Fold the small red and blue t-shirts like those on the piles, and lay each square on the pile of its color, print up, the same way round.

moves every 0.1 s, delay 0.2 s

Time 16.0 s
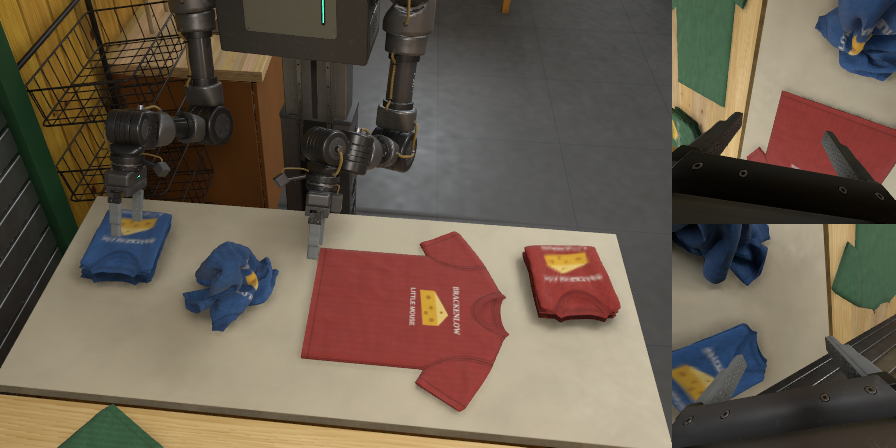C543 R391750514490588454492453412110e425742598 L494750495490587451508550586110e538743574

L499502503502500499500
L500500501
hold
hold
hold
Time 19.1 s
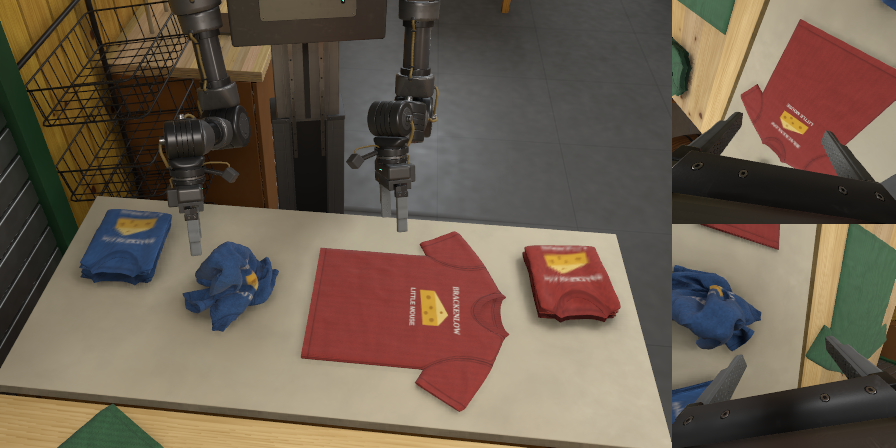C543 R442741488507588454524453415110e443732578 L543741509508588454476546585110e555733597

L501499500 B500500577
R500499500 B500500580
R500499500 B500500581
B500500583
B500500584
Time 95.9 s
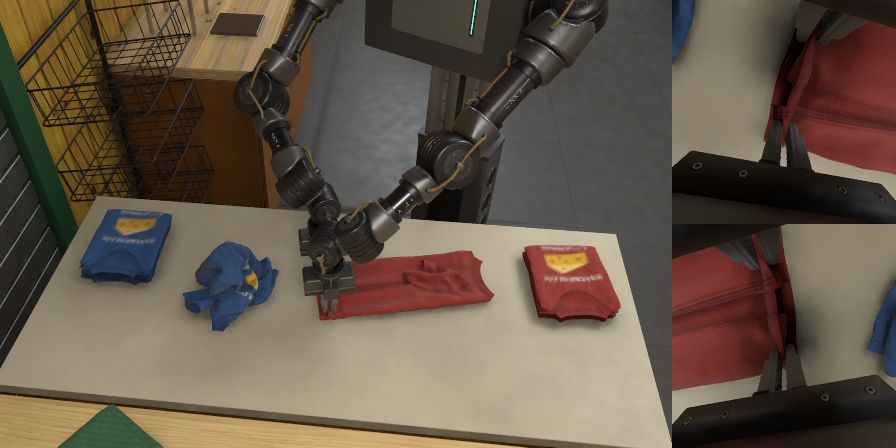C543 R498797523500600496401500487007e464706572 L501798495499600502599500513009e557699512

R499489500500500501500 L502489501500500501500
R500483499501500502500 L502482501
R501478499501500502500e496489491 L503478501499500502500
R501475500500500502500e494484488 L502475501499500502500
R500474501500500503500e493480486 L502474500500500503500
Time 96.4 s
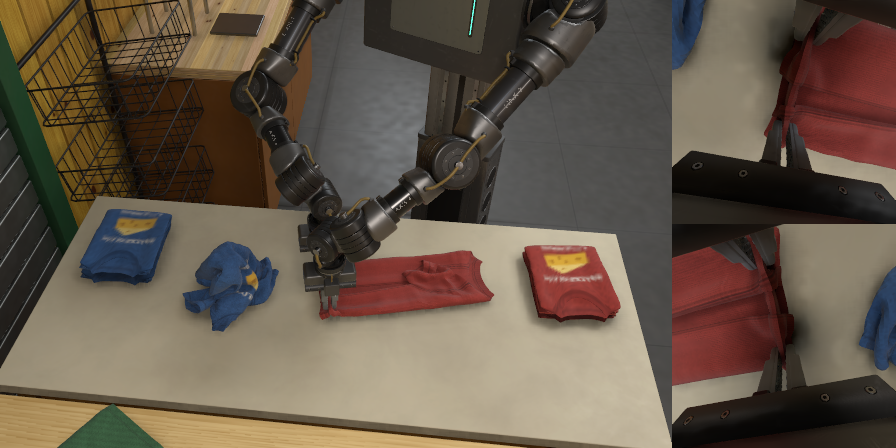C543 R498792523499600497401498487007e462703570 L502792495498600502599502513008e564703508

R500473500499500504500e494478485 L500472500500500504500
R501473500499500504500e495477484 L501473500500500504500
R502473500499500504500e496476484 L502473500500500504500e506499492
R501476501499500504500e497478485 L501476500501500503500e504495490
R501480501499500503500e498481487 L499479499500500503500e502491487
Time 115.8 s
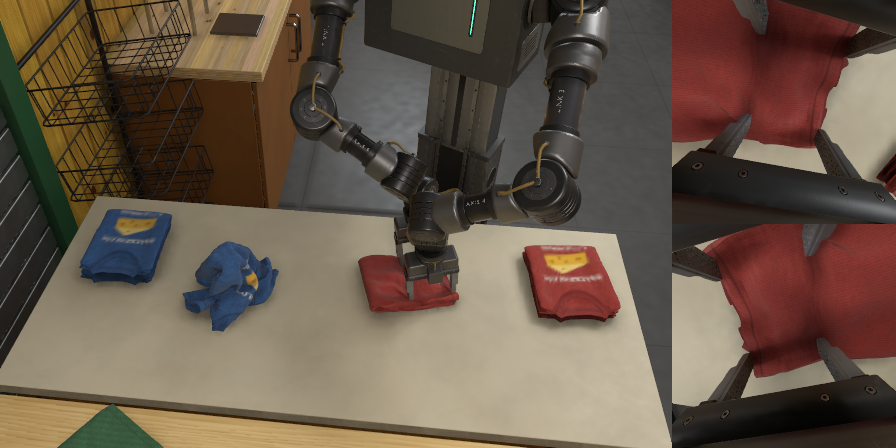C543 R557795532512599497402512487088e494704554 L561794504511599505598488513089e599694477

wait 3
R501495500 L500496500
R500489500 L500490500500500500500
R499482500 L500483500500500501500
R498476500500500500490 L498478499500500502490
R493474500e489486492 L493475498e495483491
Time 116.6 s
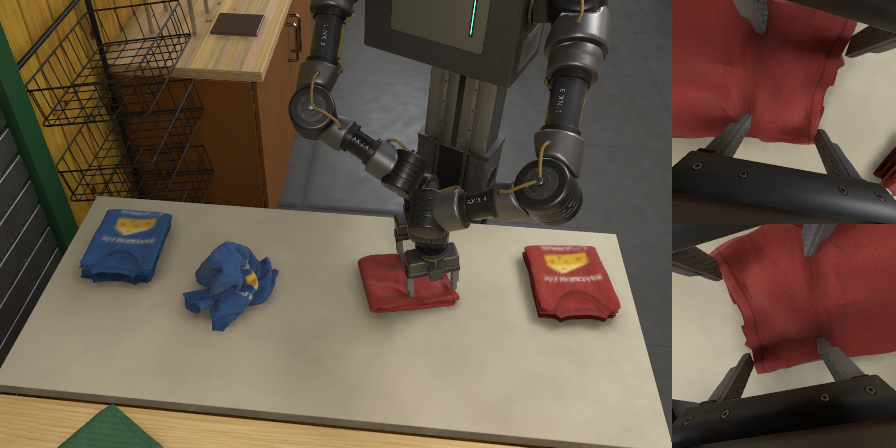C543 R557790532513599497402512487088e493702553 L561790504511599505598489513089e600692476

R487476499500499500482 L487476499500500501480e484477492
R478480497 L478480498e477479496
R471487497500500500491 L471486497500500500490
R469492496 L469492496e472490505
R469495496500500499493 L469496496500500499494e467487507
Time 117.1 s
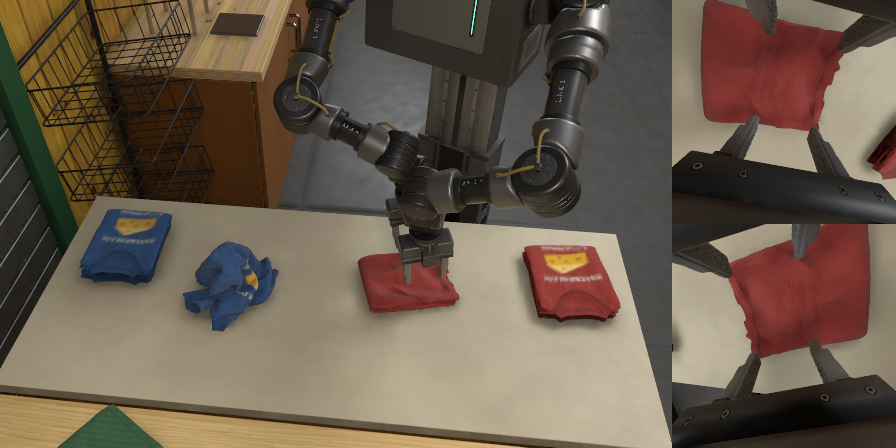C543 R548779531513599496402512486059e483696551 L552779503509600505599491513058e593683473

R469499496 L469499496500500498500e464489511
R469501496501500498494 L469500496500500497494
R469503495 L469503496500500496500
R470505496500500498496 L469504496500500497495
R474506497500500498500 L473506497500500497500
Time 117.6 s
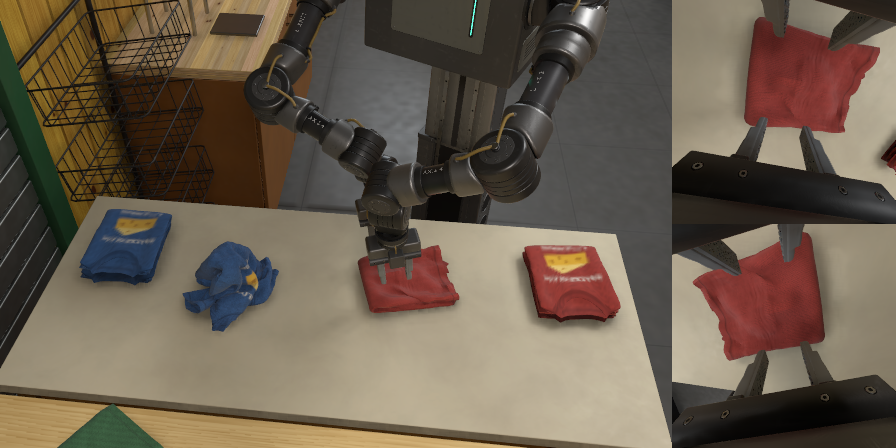C543 R531778528515599497402514486046e468693556 L535779501513599505598486513046e575679480

R478506497500500498500 L479506497500500498500
R485505498 L485506498500500499500
R491505499 L491504498500500499500
R497503499 L496502499
R499501500
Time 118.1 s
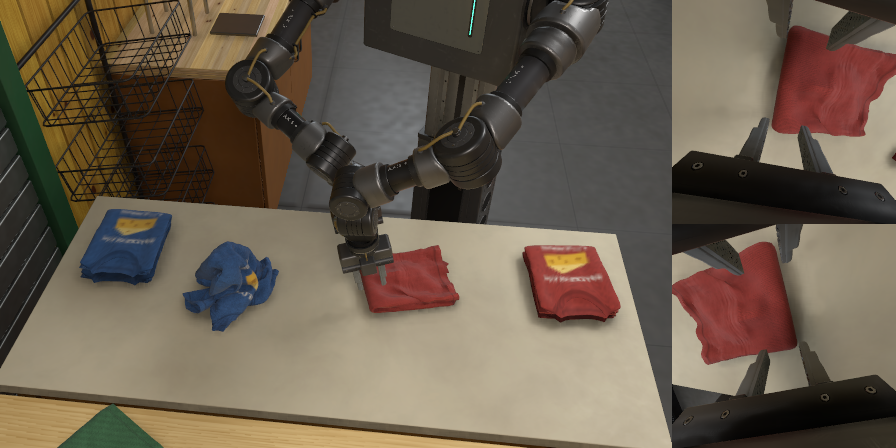C543 R521781527518598497402517486042e461692561 L524781499517598506597482513041e563680489

hold
hold
R500503500 L500504500
R501507500 L501508500
R502512500 L502512500
R501515500 L501515499
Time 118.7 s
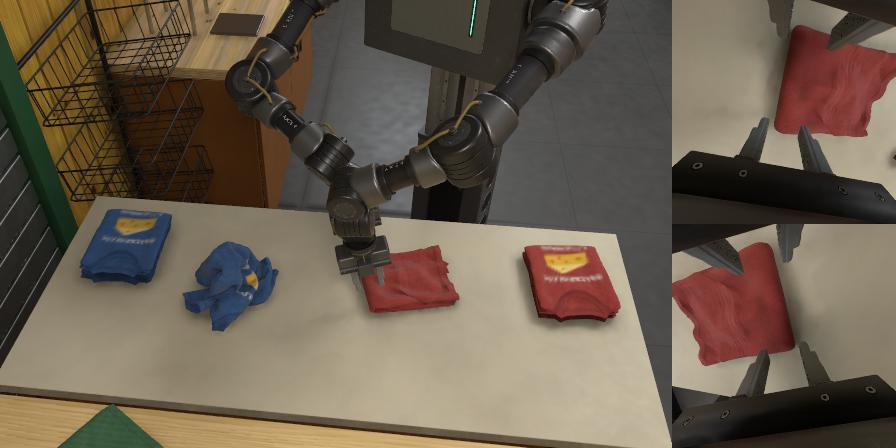C543 R521782527518598497402517486042e461693561 L524783499517598506597482513041e562681490

R501518500 L501518499
R501520500e507507501 L502519500
R502518500500501499500 L501518500
R501514500 L501515500
R501511500500500500500 L500511500500500501500
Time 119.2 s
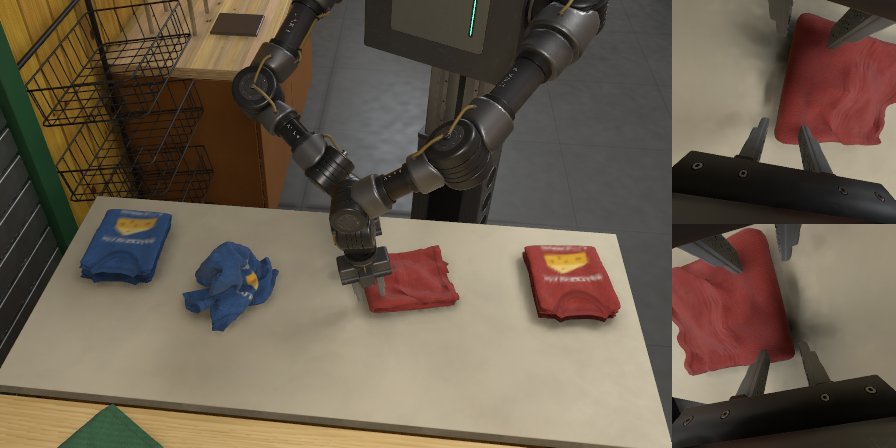C543 R521792527518598497402517486042e465697562 L525792499517598506597482513041e561687495

R500507500 L500508500
R500504500
hold
L500500500
hold
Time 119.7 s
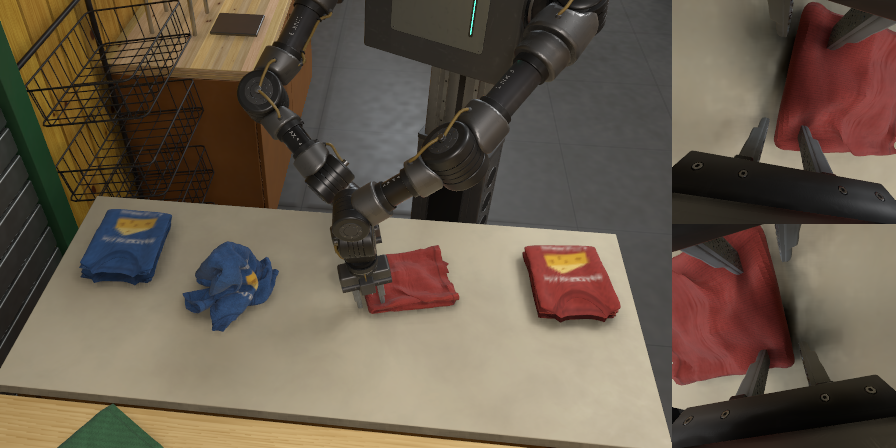C543 R522796527518598497402518487042e466699563 L525796499517598506598483513041e561689498

hold
L500501500
R500501500
R500502500 L500502500
R501502500 L501502500
R501502500 L501502501
hold
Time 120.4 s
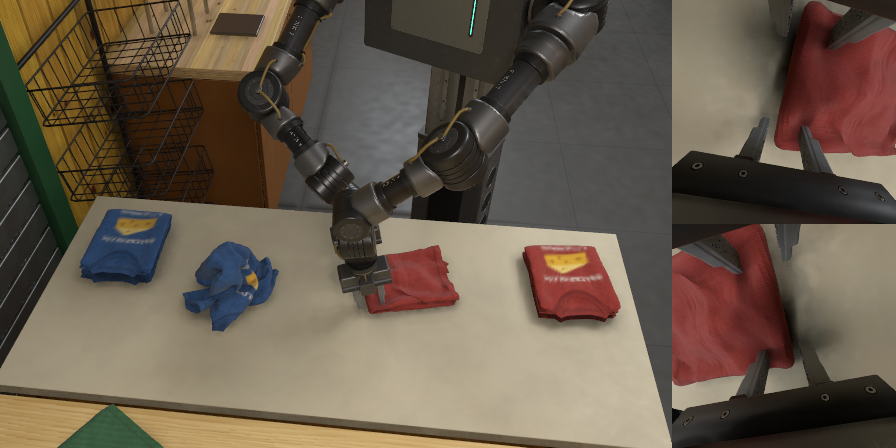C543 R522797527518598497402518487042e467700563 L525797499517598506598483513041e561690498

R500502500 L500501500
R500502500 L500502500
R501502500
R501502500
R501502500500500500497
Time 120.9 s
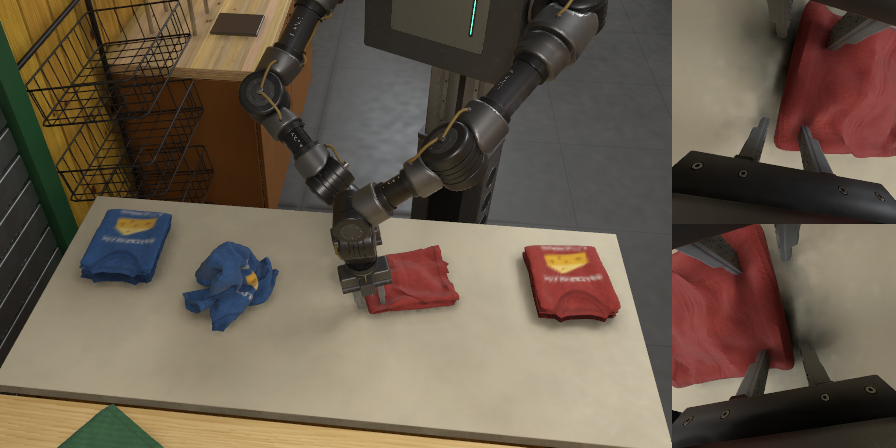C543 R522797527518598497402518487042e467700563 L525797499517598506598483513041e560690498

hold
R501501500
hold
hold
hold
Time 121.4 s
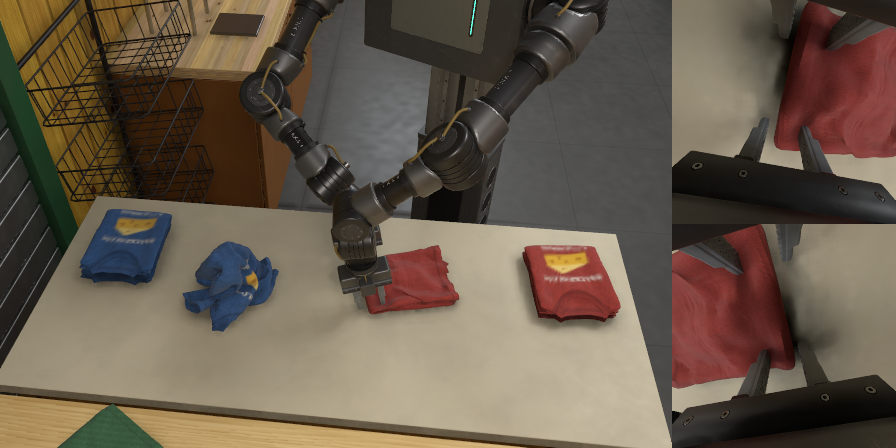C543 R522797527518598497402518487039e467700563 L525797499517598506598483513041e560690498

hold
R500501500500500500497 L501501500500500500497
R501501500500500500494 L502501500500500500494
R502501501 L502501500
R502501501500500500497 L502501500500500500491
L502501500
R501501500500500501496 L502501500500500501497
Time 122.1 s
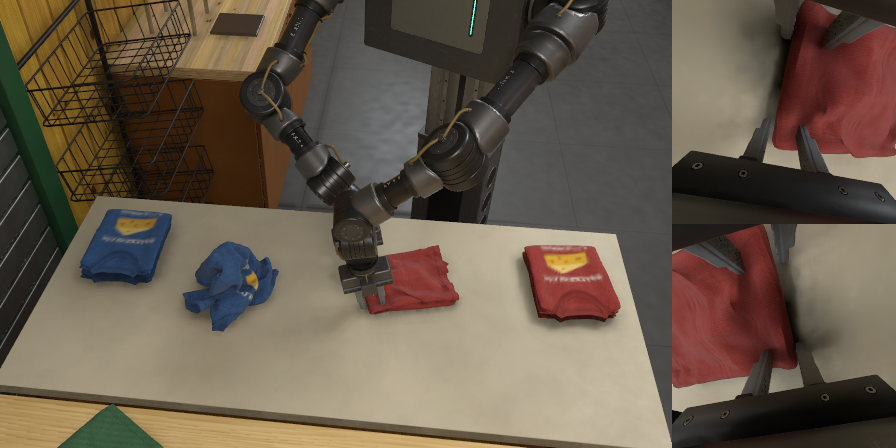C543 R523797527519598497403518487030e467700563 L526797499517598506598482513032e561690498

R502500500
R502501501501500500497 L502501500500500500495
R502501500 L502501500
R501501500500500500496 L502501500500500500497
R502501500 L502501500
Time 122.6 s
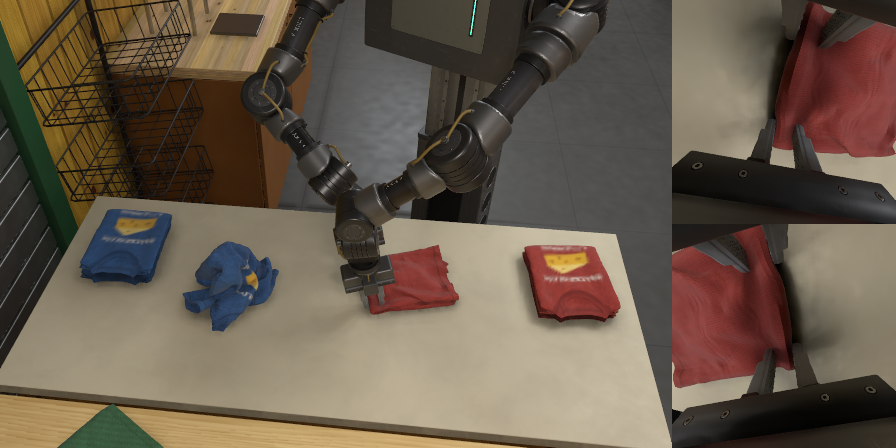C543 R523797527518598498402518487024e468700563 L527797499517598506598482513025e562690497

R502501501500500500497 L503501500500500500495
L503501500
R502501500500500500495 L503501500500500500497
R503501500 L503501500
R503501500500500500497 L503501500500500500495
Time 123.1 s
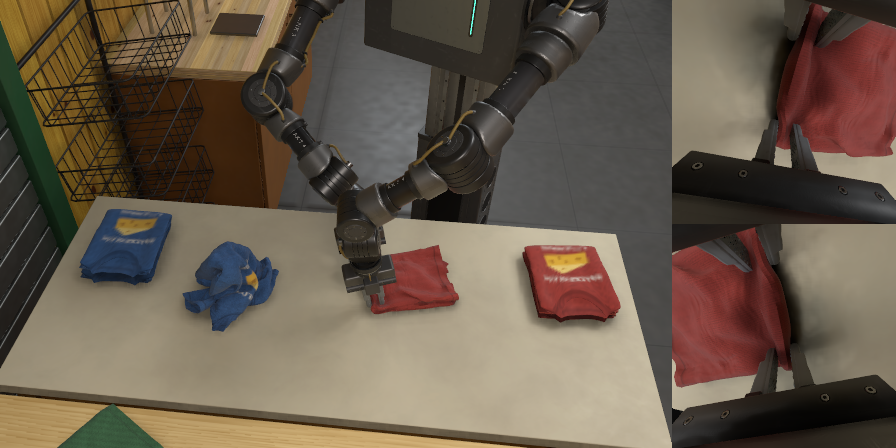C543 R524797527518598497403518487015e468701563 L528797499517598505598482513016e563690496

R502500500 L503501500
R502500500500500500496 L503501500500500500497
R502501500
R502501500 L502501499
L502501499
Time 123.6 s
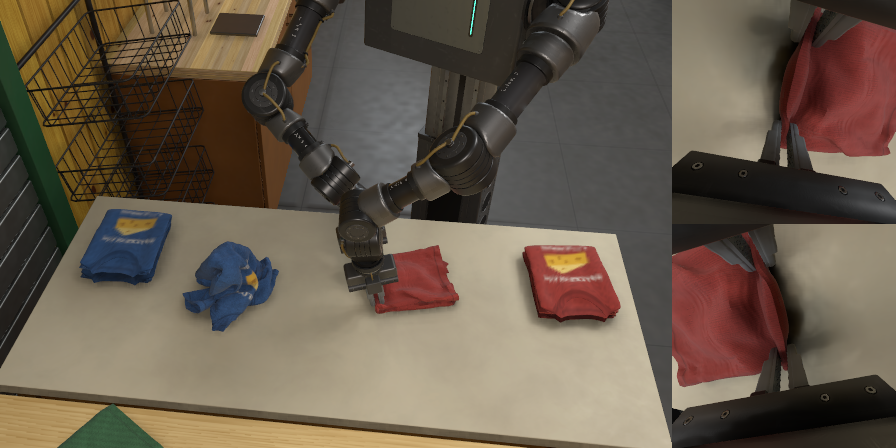C543 R525797527518598497402518487010e469701563 L529797500517598505598483513010e564690494

hold
hold
R501501500500500500495 L501501500500500500495
R501501500500500500495 L501501500500500500495
R500501500500500500495 L501501499500499500495
R500501500
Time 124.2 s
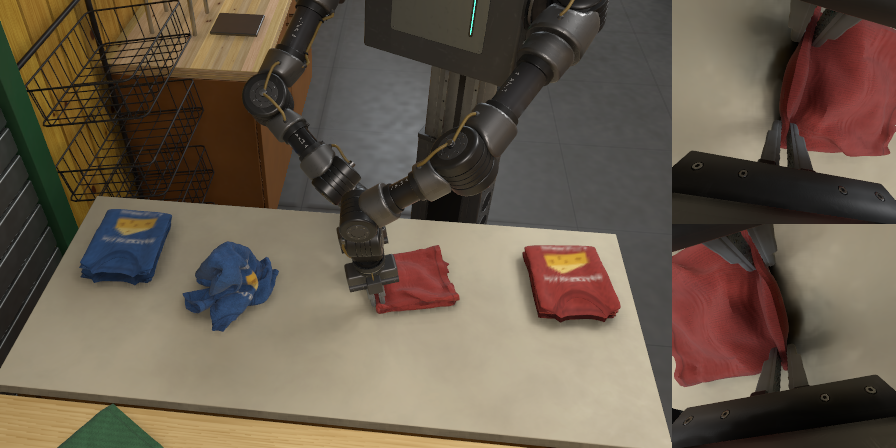C543 R525797527518598497402518487007e469701563 L529797500517598505598483513007e564690494

L501501499500500500500
hold
hold
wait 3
R500496499500500501500 L500497499
R500491499 L500492499500500501500
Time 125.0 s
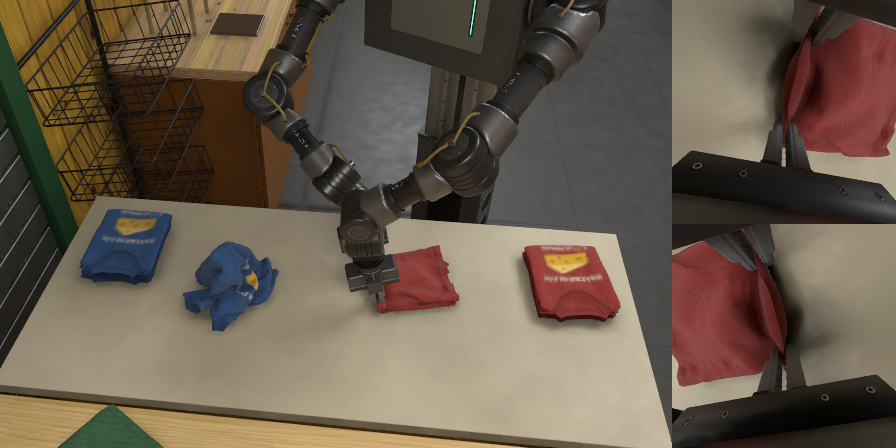C543 R525797527518598497402518487007e469701563 L529797500517598506598483513007e565690494

R501485499500500502500 L501486499500500502500
R501480499500500503500 L502481499500500503500
R502476499500499504500 L501477500499499504500
R501474500500499504500 L501474500499499505500
R501473501500499504500e500484488 L502473500500499506500
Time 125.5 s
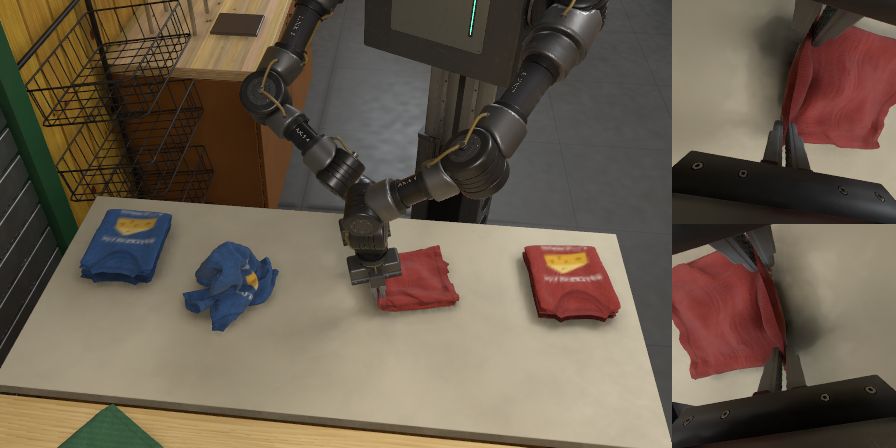C543 R526788527514599497402513486007e468697560 L530788499512599505598487514006e570685486

R501473500500499504500e500482486 L502473500500500506500
R501473500500499504500e502478483 L501473500499500506500
R500473500500499504500e502473481 L501473500499499506500
R498473499499499504500e503468480 L499473499499499506500
R498473498499499505500e505466480 L498473499499499505500
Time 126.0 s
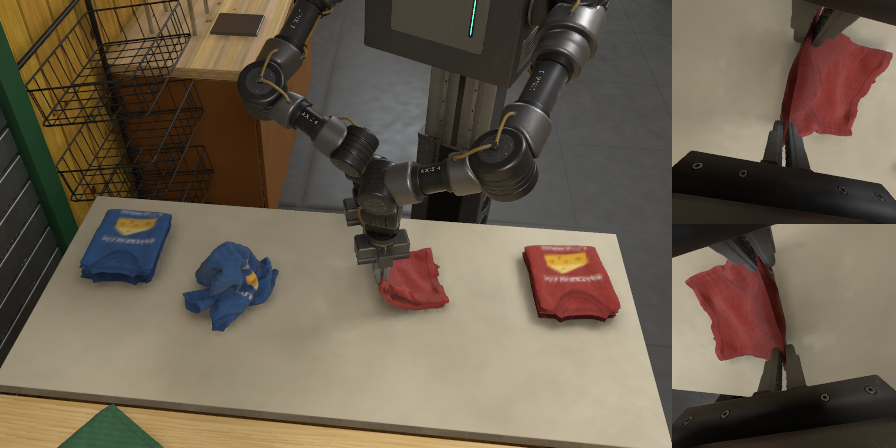C543 R526773527507600496401506485007e468686552 L530774499501600503599499515006e579677476

R495473496500499505500e505465481 L496473497500498505500
R494474495500498504500e505464483 L495474495500498505500
R492475493500498504500e505463485 L494475493499498505500
R491475492500498504500e507462486 L493475492499498506500
R490476492500498505500e506462488 L492476492499499506500
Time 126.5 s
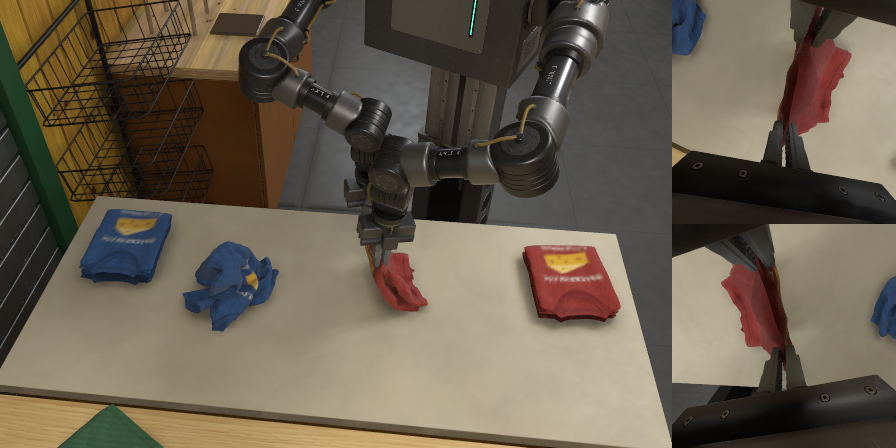C543 R523759524499600495402498482007e470667542 L528759497491600502598509518006e585669470

R491476491499498505500e507464490 L492476491499499505500
R491476490499498504500e503469494 L492476491499498505500
R490476489500498503500e501475497 L492477490499497504500
R489477488500498502500e499478499 L491478489499497503500
R488479487499497502500e498474499 L490478488499498503500
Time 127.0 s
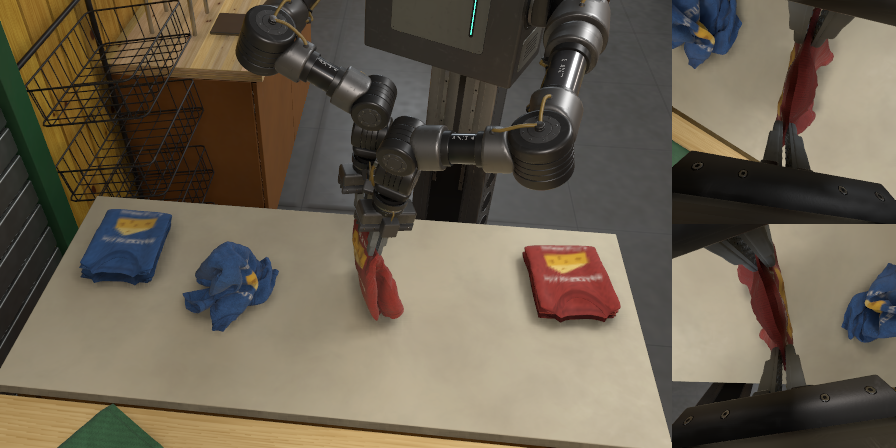C543 R518746519492599494403490479007e473650538 L524747492481598499596518521006e589661467

R488480486499497502500e502471499 L490480486499498503500
R488480486500498502500e502474500 L491481486500498503500
R490483486500498501500 L492483487500498503500
R491487488500498501500 L493487489499498503500
R493490491 L494490492499498502500
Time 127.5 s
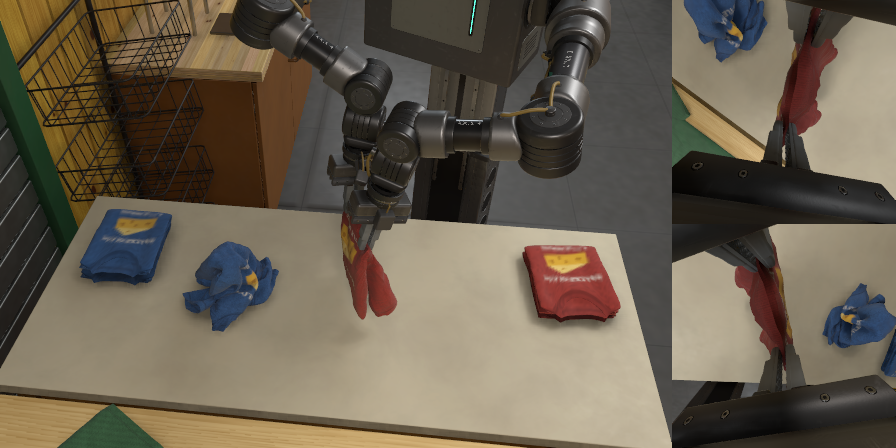C543 R512736512489599492404487474007e472637538 L519736485476597498594524525006e590655465

R495494495500499501500 L496494495
R497497497 L498496498
hold
L500500500
hold
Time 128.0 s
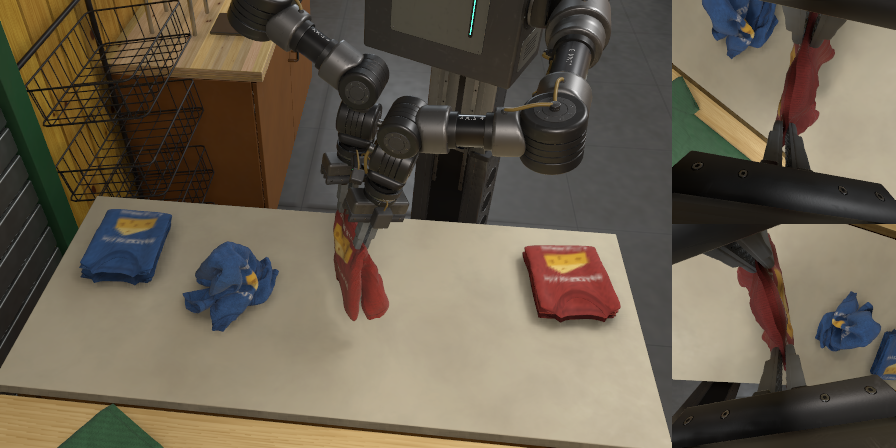C543 R510733509488599492405486473007e472634539 L517733482475597496593525526006e590653465

R500500501
hold
hold
hold
hold
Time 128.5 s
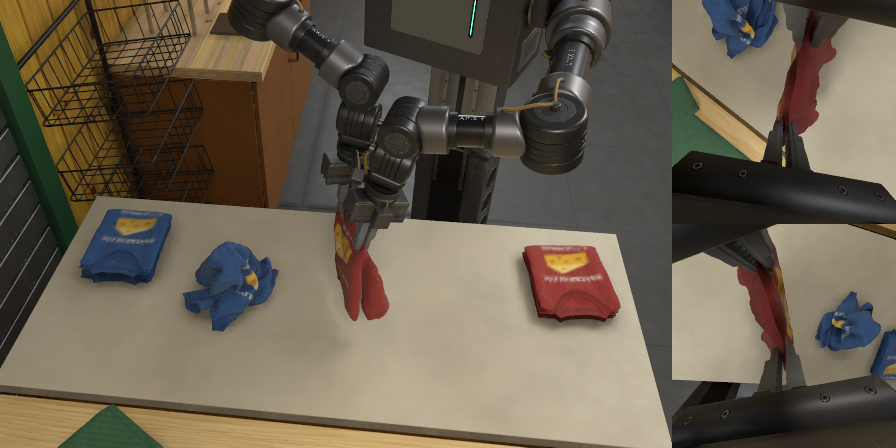C543 R510733509488599492405486473007e472634539 L517733482475597496593525526006e590653465

hold
hold
hold
hold
hold
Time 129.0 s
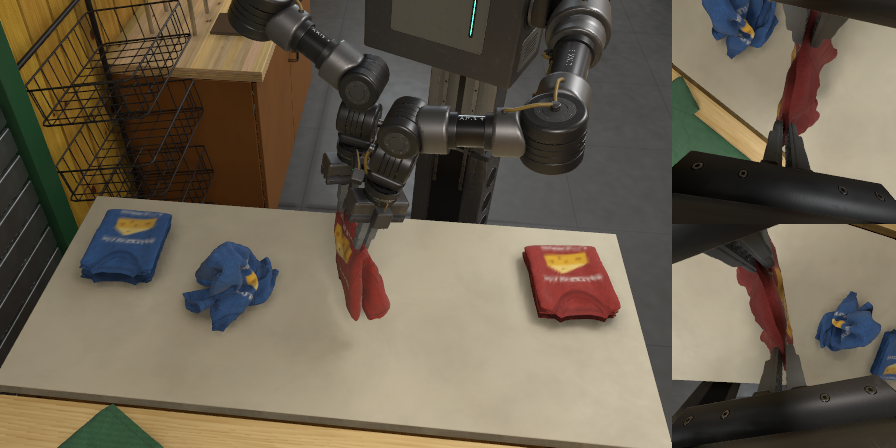C543 R510733509488599492405486473007e472634539 L517733482475597496593525526006e590653465

hold
hold
hold
hold
hold
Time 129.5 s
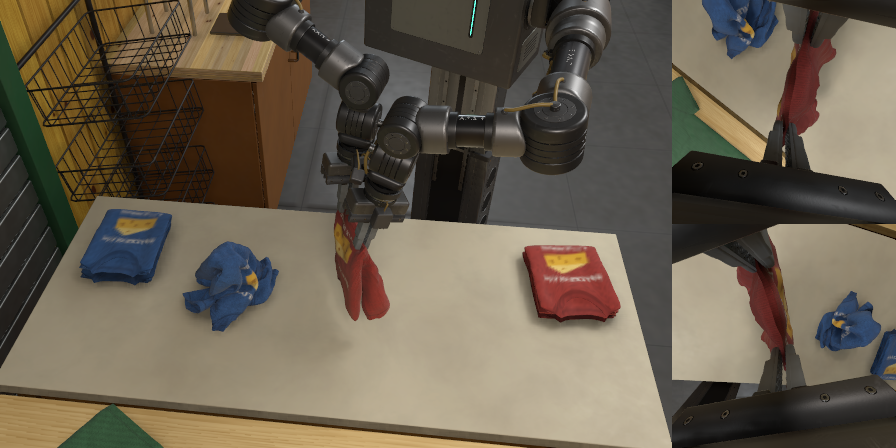C543 R510733509488599492405486473007e472634539 L517733482475597496593525526006e590653465

hold
B500500501
B500500506
B500500514
B500500523
R502500499 B500500530
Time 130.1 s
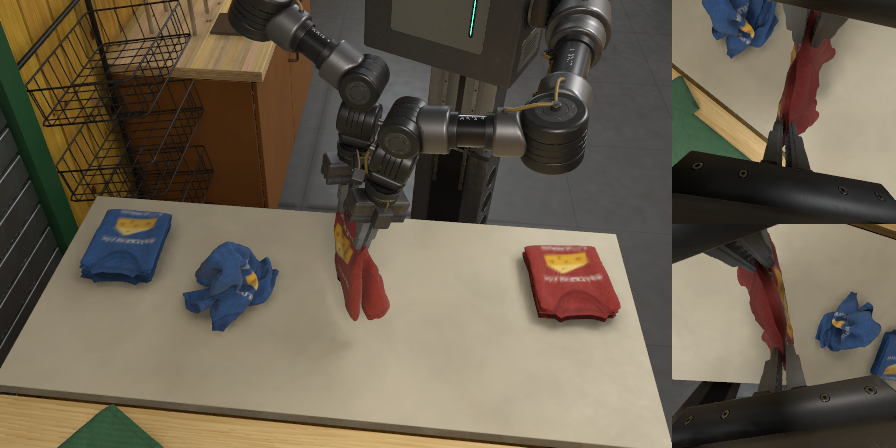C543 R511733508488599492405486472007e473634537 L518733482475597496593525527006e593653465

L502500499 B500500537
B500500544
B500500550
L501499501 B500500556
R501499501 B500500562
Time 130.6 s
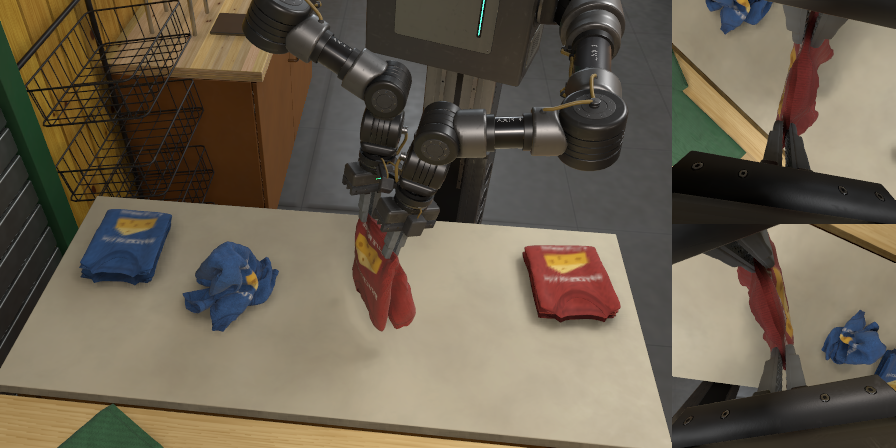C543 R525733500489599490410486459007e484635522 L536733475476597493588525540006e614653469

L501499500500499501500 B500500567
R502499500 B500500570
B500500574
B500500578
L501500501 B500500580
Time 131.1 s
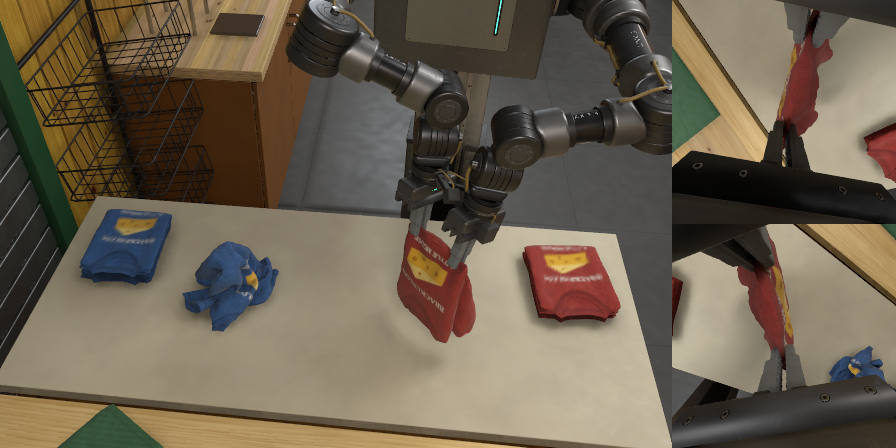C543 R553733490492599488423486438007e509634501 L570733469477596487575526561006e648653484

B500500581
B500500581
B500500582
B500500581
B500500579
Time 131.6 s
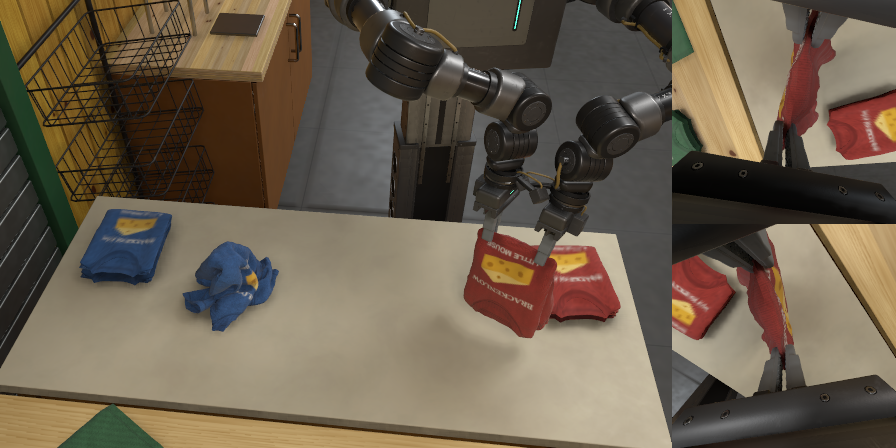C543 R589733488496599486446486417006e544634485 L612733473483596480553526581006e682653512

B500500578
B500500573
L499499500 B500500570
R499500500 B500500566
B500500562
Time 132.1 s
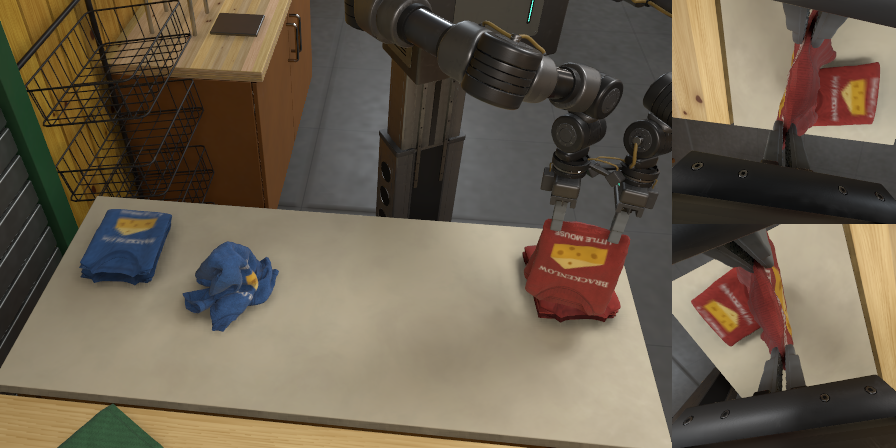C543 R622733497500599485472486405006e579634481 L648733490489596476527526593006e704653546

B500500556
B500500549
B500500542
B500500535
R498500499 L498500499 B500500528
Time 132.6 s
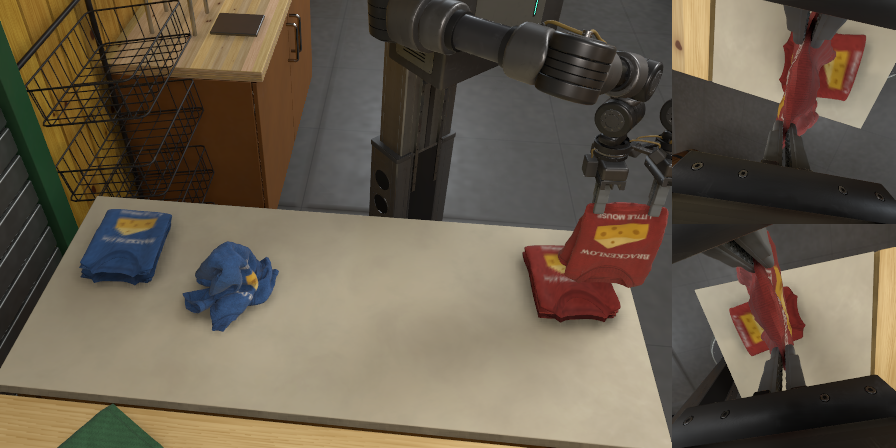C543 R644733510503599486493486401006e604635484 L671733508495596474506526596006e713653573

B500500521
B500500514
L499500499500500500490
hold
hold
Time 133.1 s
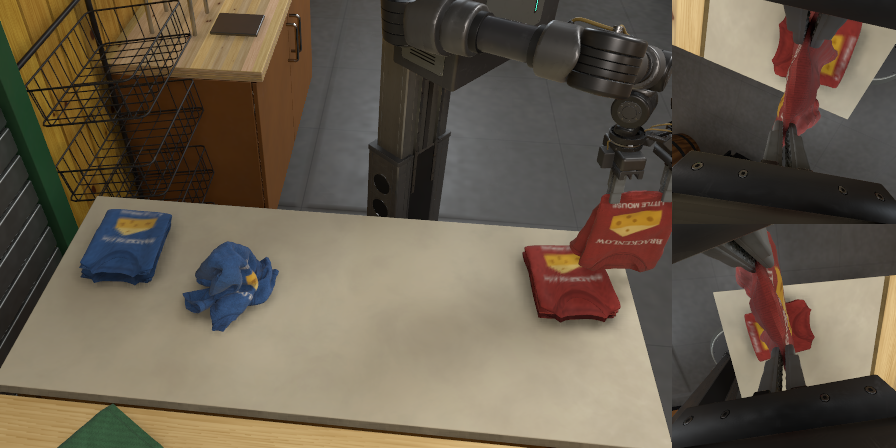C543 R651733516504599486502486401006e613635486 L679733516497596474498526597006e714653583

hold
R499499500
hold
hold
R500500500 L500499500
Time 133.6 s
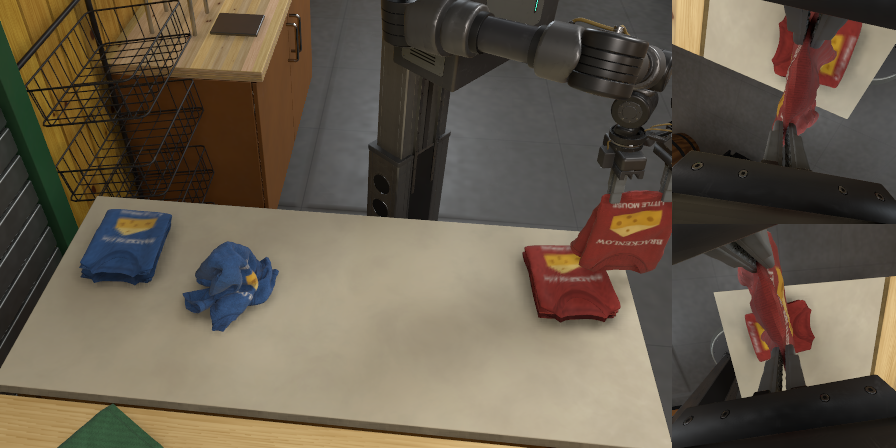C543 R651733515504599486502486401006e612634486 L679733516497596474498526597006e714653582

hold
hold
hold
hold
hold
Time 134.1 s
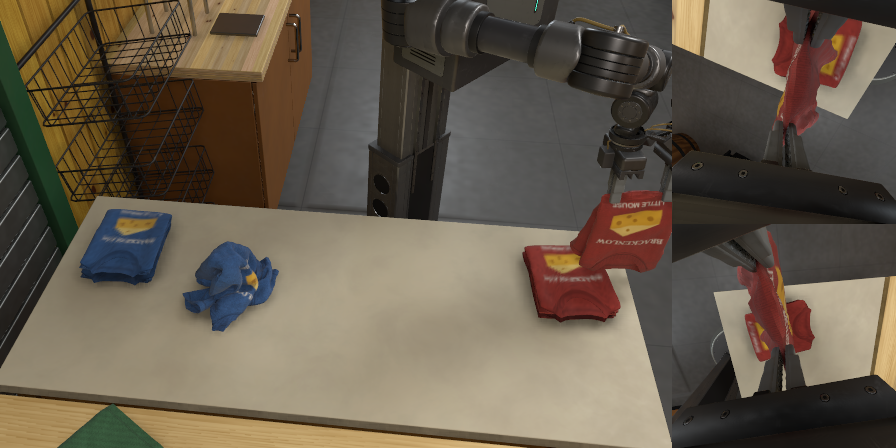C543 R651733515505599486502486401006e612634486 L679733516497596474498526597006e714653582

hold
R497499496 L497499496
R494499492 L494499492
R490499487499500500500 L491499487499500500500
R488499484 L488498484
R486498481499501500500 L486498481499501500500
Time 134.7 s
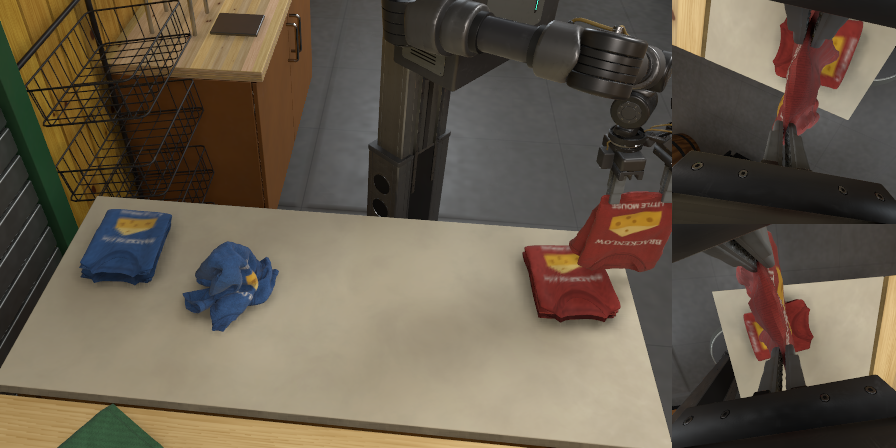C543 R650733513504599486502486401006e610634484 L677733514497596474498526596006e712653580

R486498479 L486498478
R485499479499501500500 L486499477498500500500
R486499478498501499500 L486499478498500500500
R486499478 L486499478498501500500
R486499478499500500500e483495487 L487499477
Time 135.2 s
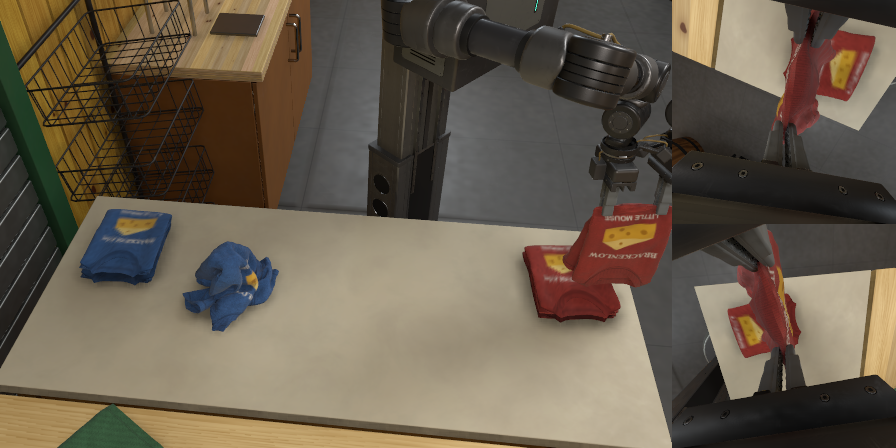C543 R642732502504599484500484401006e602633476 L670732502496596472499528596006e705653570

R487500478499500500500e483494488 L487499477499500499500
R487500477498501500500 L487499477498501499500
R487500477 L488500477
R488499478499501500500 L488500477
R489500478 L488500477498500500500
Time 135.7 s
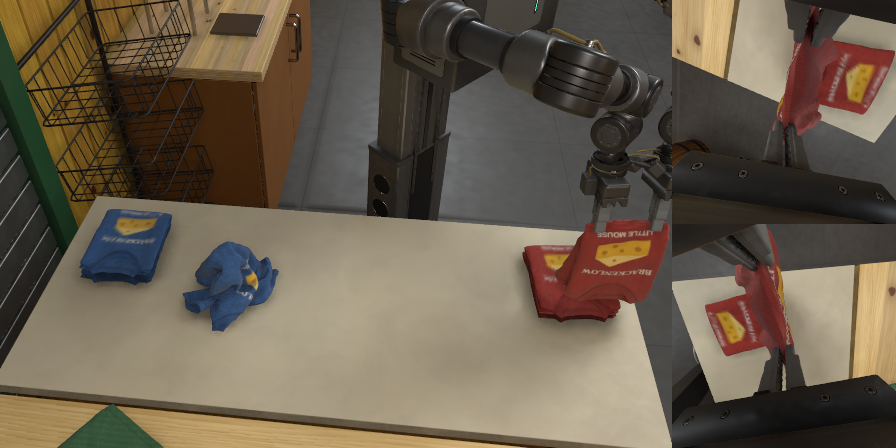C543 R635732490505598481499481402006e592632469 L663732490496595469501531595006e695653561

R489501477498500500500 L489501476
R488502476 L489502476498501500500
R489502477498501500500 L489502477
R491502480 L491501479498500500500
R493502483 L492501483
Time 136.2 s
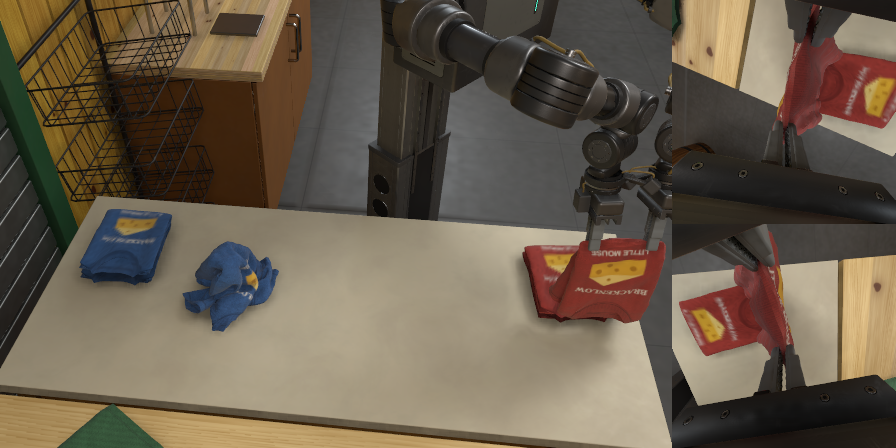C543 R629733478505598479498479402006e583632463 L657733477496594467503533594006e683654553

R495501488499500500500 L495501488499500500500
R497500492e497497499 L497500492
L499500496
L500500499499500500500
R500500501
